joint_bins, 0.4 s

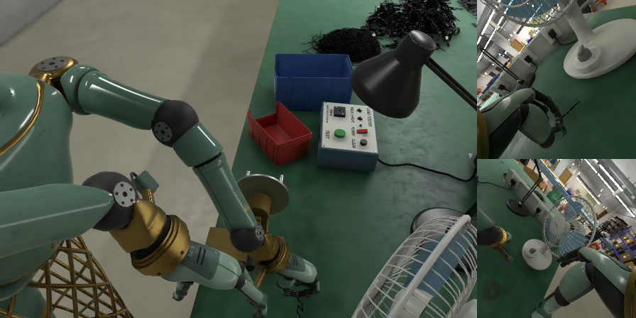R joints 148 27 44 120 90 50 -95, 411 -107 1038, 0 0 -100, 100 0 0, 81, tips 13 -10 103, 18 89 104, 3 90 105. L joints 94 -14 14 59 -92 -28 110, 519 63 791, 0 -1 -100, -96 -27 0, 0, tips 16 -34 91, 18 -43 92, 5 -37 54. Torso joints 694. Camera 483 -352 1498, -14 73 -67, 98 18 -1

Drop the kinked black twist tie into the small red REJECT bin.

128 128 128 128 128 128 128 255 128 128 128 128 128 128 128 128 128 130 128 129 130 127 127 129 0 128 128 128 128 128 128 128 128 128 128
